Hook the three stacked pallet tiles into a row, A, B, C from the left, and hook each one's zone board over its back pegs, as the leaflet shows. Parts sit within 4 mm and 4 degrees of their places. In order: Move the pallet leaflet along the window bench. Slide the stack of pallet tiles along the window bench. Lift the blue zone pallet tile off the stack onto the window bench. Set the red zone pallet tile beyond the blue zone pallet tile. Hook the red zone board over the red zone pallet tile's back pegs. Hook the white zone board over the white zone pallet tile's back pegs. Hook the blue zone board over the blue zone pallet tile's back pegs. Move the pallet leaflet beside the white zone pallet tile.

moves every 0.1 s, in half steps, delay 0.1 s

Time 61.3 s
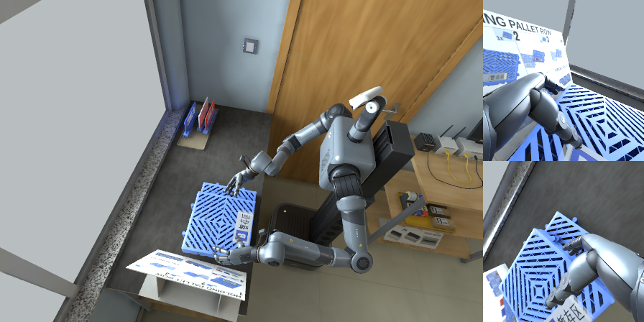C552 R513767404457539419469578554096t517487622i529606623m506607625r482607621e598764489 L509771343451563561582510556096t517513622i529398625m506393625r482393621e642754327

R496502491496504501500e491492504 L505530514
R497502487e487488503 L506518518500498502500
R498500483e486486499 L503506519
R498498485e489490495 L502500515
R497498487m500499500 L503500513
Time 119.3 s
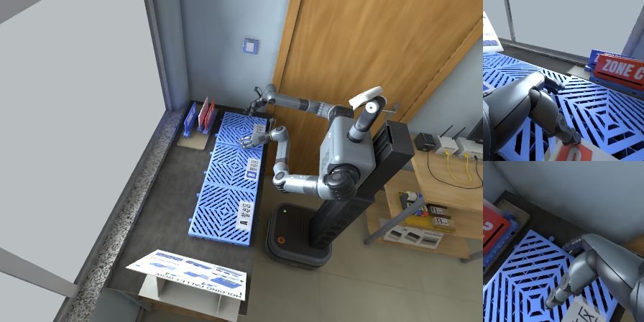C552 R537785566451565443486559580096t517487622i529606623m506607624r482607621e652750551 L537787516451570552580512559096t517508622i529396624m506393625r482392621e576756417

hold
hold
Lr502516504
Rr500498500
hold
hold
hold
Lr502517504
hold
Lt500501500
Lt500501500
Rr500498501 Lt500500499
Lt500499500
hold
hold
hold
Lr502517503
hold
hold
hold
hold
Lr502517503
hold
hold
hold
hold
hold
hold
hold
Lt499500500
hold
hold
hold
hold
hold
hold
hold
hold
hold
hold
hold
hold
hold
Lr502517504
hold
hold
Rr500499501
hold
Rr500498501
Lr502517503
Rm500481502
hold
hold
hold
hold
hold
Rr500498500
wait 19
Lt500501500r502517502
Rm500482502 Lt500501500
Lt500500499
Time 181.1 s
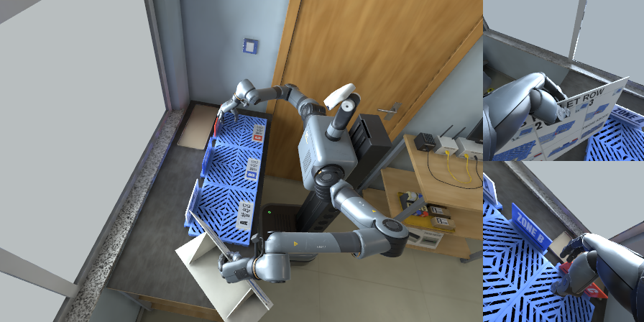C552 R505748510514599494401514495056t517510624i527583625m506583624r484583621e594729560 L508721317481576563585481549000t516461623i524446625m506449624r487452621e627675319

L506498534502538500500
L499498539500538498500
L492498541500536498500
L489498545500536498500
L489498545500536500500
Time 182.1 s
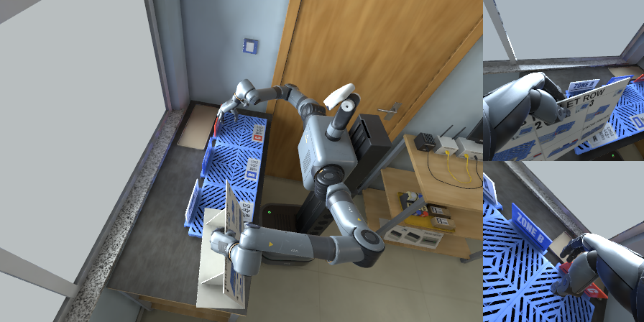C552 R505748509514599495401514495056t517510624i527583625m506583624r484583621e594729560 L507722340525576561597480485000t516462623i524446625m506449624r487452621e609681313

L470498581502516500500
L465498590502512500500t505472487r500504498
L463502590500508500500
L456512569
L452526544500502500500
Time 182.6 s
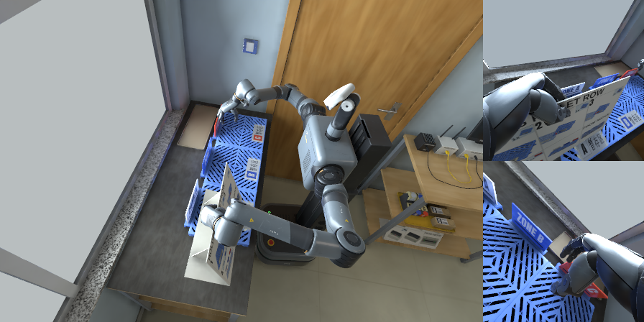C552 R505748510514599495401514495056t517510624i527583625m506583624r484583621e594729560 L498722363533575557594480473000t516462623i524447625m506449624r487452621e595683313

L466530520
L486528505
L490520500
L485518502e482500506
L478524505
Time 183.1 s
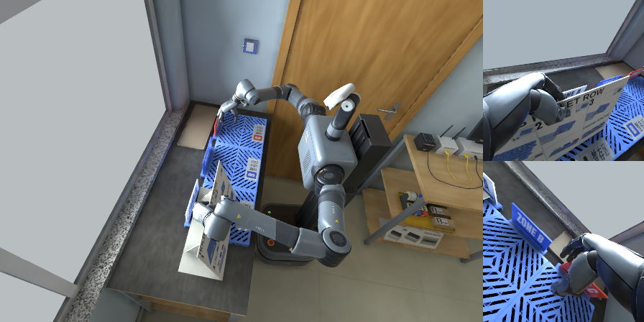C552 R505748510514599494401514495056t517510624i527583625m506583624r484583621e594729560 L491728367533575558594481472000t517461623i524446625m506450624r487453621e586686314

L472526503
L470524503
L472518503
L478510505
L484508504
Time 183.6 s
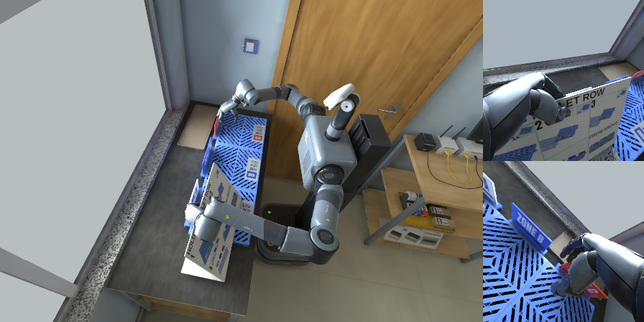C552 R505748509514599495401514495056t517510624i527583625m506583624r484583621e594730560 L483733368533575557594480472000t517461623i524446625m506450624r487454620e579688317

L491508502
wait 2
L500504500t501485495i499509497m500504498r500501499
L500500500t499500500i500501500m500501500r500499500
L500498500t500501500i500499500m500499500
Lt500501500i500499500m500498500r500498500
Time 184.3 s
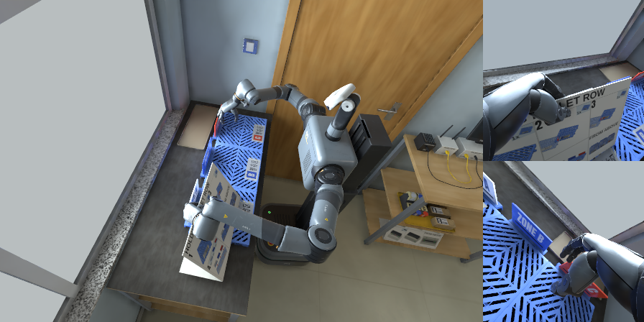C552 R505748510514599494401514495056t517510624i527583625m506583624r484583621e594730560 L482733369533575557594480472000t517462624i524445625m506450624r487453620e577689317

L502500500t500501499i500498499m500498499r500497500
Lt500502500i500497500m500497500r500497500
Lt500508500i501490500m500489500r499487501
L500498500t500513500i501487499m500485500r498482501
L495486497t500516500i501485499m500482500r498479501
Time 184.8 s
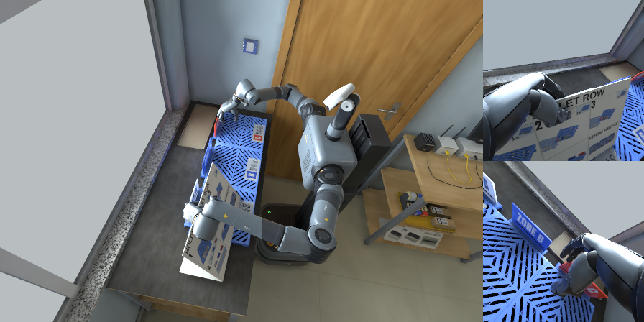C552 R505748510514599494401514495056t517510624i527583625m506583624r484583621e594730560 L482733369533575557594480472008t517467624i525440625m506444624r487448621e577689317

L488470491t500517500i502484500m500482501r498481500
L483456487m500486501r499488500
L481446487t500506500r499491500
L479442486
L479444485
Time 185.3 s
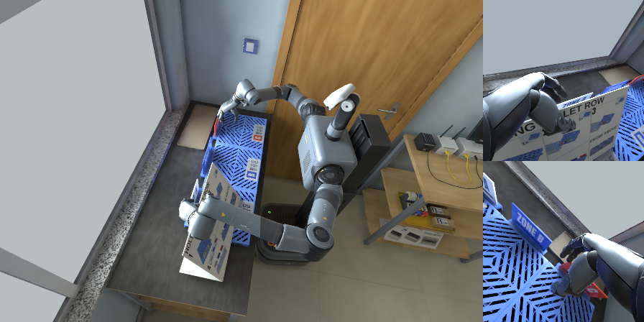C552 R505748510514599494401514495056t517510624i527583625m506583624r484583621e594730560 L478724366533575557594480472051t517487624i527420625m506420625r485422621e574688319

L486442482
L500442482
L528446478e522480493
L553458476e550480481
L580474479e575484473
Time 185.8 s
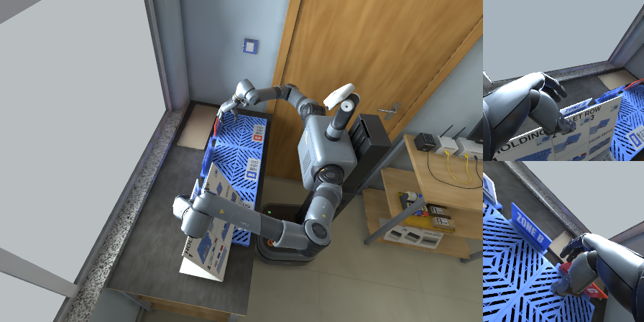C552 R505748510514599494401514495056t517510624i527583625m506583624r484583621e594729560 L478709361533575557594480472052t517487624i527419625m506419625r484419621e573685320

L596490480
L602498480
L597500481
L580500487
L558500492
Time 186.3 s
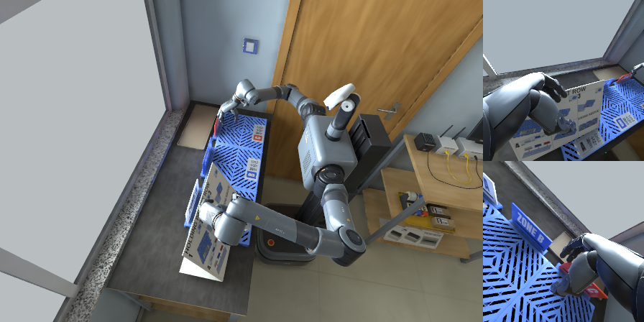C552 R505748509514599494401514494056t517510624i527583625m506583624r484583621e594729560 L502706356532575557594480473052t517487624i527419625m506419625r484419621e597682314

L530502495
hold
hold
hold
hold
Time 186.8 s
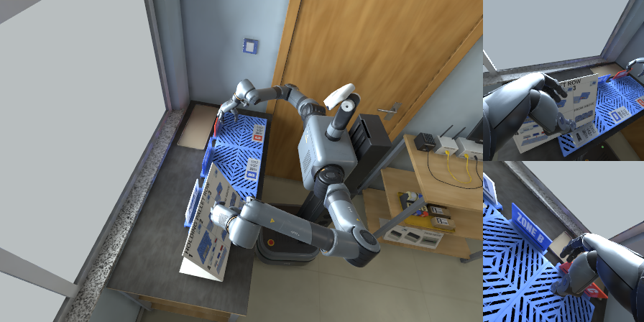C552 R505748510514599494401514495056t517510624i527583625m506583624r484583621e594729560 L510706354533575557594480472052t517487624i527419625m506419625r484419621e605681313

hold
hold
L500500498
hold
hold
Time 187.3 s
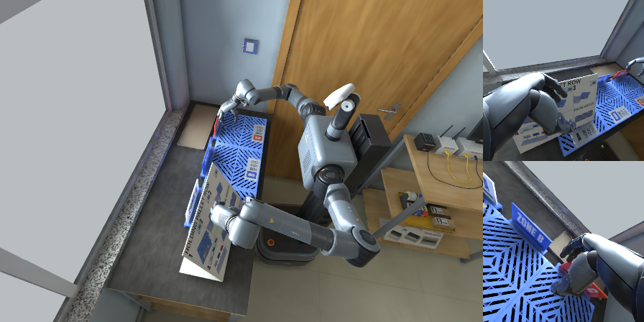C552 R505748510514599494401514495056t517510624i527583625m506583624r484583621e594729560 L510706354533575557594480472052t517487624i527419625m506419625r484419621e605681313

L500500500
hold
hold
hold
hold
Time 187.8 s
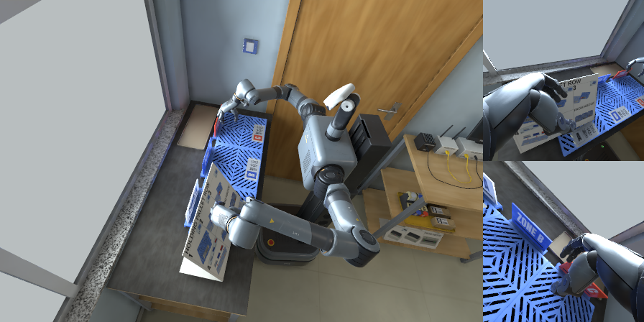C552 R505748510514599494401514495056t517510624i527583625m506583624r484583621e594729560 L510706354533575557594480472052t517487624i527419625m506419625r484419621e605681313

hold
hold
hold
hold
hold
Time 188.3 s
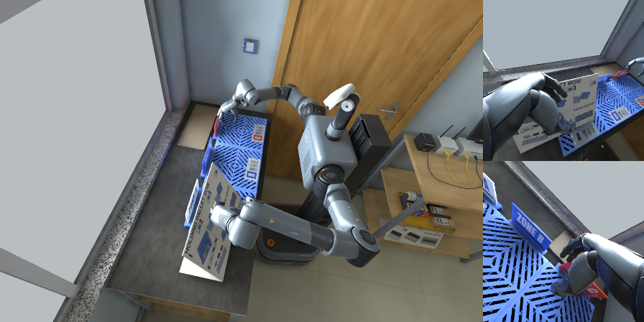C552 R505748510514599494401514495056t517510624i527583625m506583624r484583621e594729560 L510706354533575557594480472052t517487624i527419625m506419625r484419621e605681313

done
